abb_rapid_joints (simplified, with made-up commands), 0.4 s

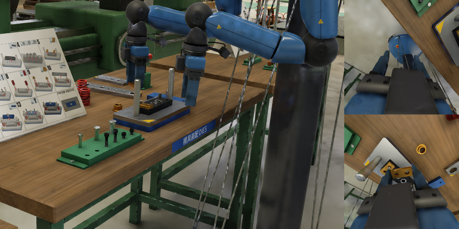R joints -1 -11 113 1 -102 -4, 363 -206 118, 0 2 -100, 10 -99 -2, 56. L joints -31 -17 123 0 -103 17, 299 81 147, 4 -3 -100, -25 -97 2, 65. Torso joints 831. Base. Camera 863 1323 529, -37 -88 -30, -93 36 7
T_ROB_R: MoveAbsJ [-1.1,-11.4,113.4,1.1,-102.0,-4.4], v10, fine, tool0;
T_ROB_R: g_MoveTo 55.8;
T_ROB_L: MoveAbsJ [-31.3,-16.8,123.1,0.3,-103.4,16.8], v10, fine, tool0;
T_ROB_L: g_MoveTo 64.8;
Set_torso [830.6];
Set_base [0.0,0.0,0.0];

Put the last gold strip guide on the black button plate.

T_ROB_R: MoveAbsJ [2.3,-25.5,124.2,0.1,-99.1,-34.9], v300, fine, tool0;
T_ROB_R: g_MoveTo 45.9;
T_ROB_L: MoveAbsJ [-31.3,-16.7,123.0,0.3,-103.4,16.8], v10, fine, tool0;
Set_base [0.0,0.1,0.0];
